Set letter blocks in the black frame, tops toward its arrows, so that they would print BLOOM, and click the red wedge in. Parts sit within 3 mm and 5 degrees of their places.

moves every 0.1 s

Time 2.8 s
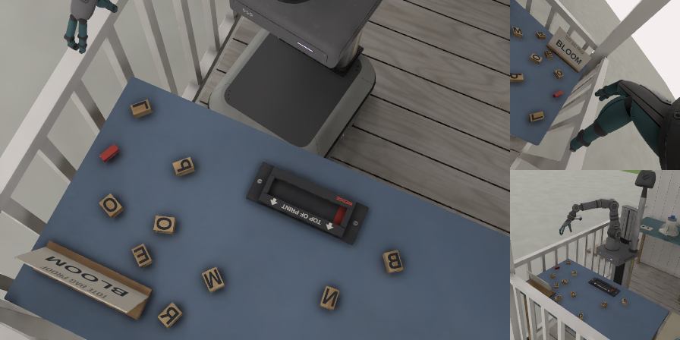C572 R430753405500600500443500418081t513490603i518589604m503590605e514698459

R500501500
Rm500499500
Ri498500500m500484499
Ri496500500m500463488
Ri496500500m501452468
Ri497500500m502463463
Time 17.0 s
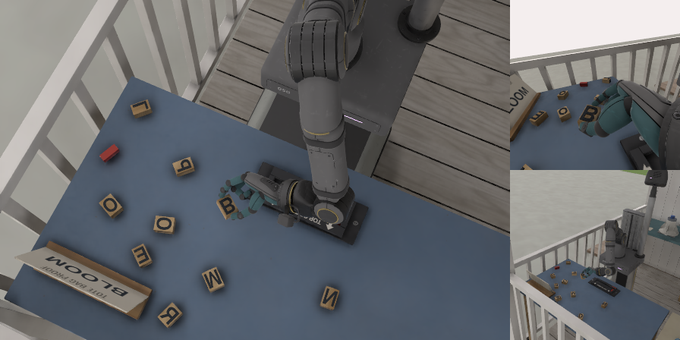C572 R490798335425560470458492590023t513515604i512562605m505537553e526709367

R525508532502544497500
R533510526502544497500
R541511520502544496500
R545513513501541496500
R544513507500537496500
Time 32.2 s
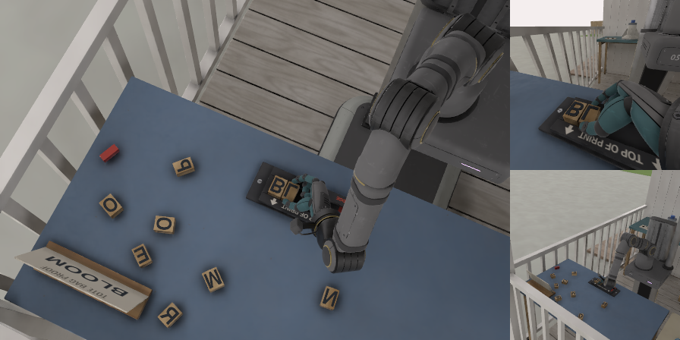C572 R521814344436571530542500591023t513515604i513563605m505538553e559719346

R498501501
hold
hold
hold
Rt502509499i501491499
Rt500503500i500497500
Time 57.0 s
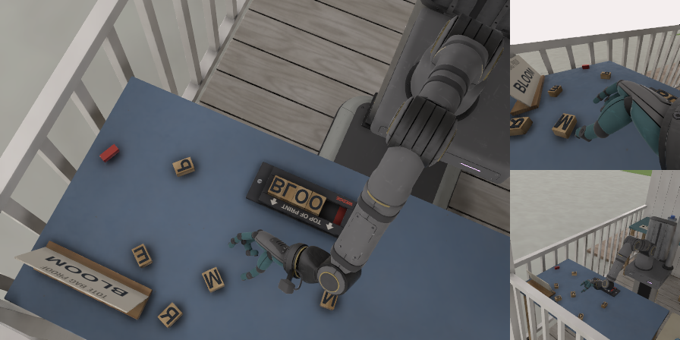C572 R494807307428564473464499593037t513505605i513572605m506537563e565721340

R490508493
R495506496
R498503499500498500500
R499502500500499500500
hold
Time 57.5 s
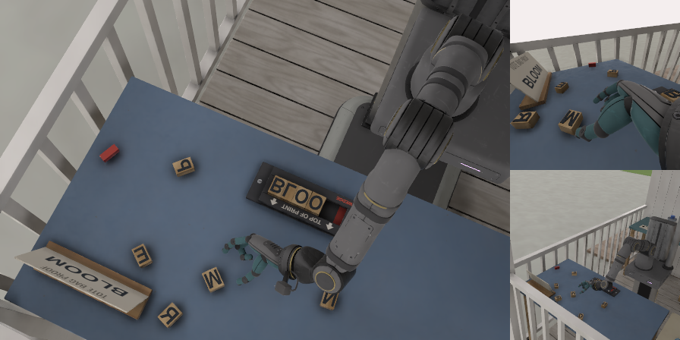C572 R491809305430563468458499591037t513505605i513572605m506537563e565723339

R500501500
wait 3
R492506496
R484511491499500500500
R478515488
R477515488i500498500
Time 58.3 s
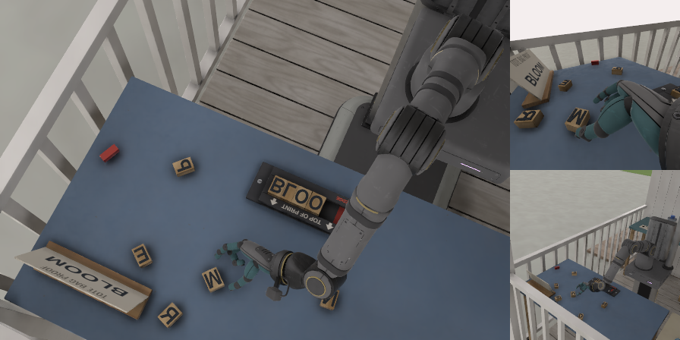C572 R487812302430563468458500591037t513505605i513572605m506537563e563727338

R481513491t500502500i500495500
R485511493
R490508496t500503500i500495500
R494505497i500495500
Rt500502500i500495500
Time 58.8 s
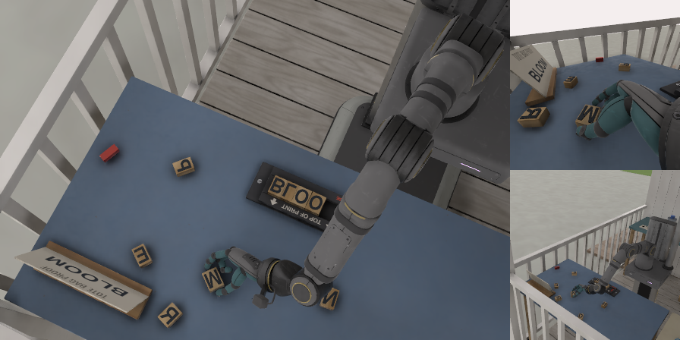C572 R481816300430563468458500591031t513508605i513565606m506537563e560734338

Rt500503500i500495500
R499501500i500495500
Rt500504500i500495500
Rt500504500i500495500
Rt500501499i500498499
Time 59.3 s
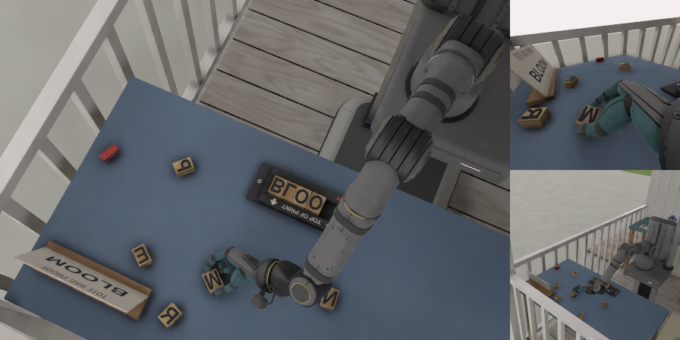C572 R481816300430563467458500591026t513510605i513560606m506537563e560735338

Rt500505499i500494498m500500499
Rt500510499i501490498m500500497
R500500500t500511499i501490498
R500497500t500512499i501489498m500500497
R500491500t501512499m500500497
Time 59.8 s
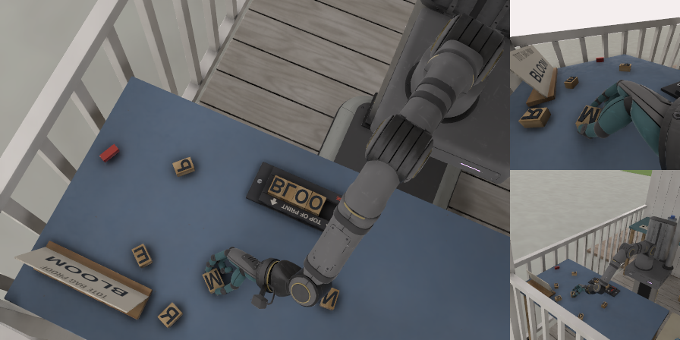C572 R481815300430563467458500591025t512511604i513559605m506537559e560734338

R500484500
R505478503500502501500m500500497
R514478507501505501500
R527478514501511501500
R541479521502517500500i502488497m500500498
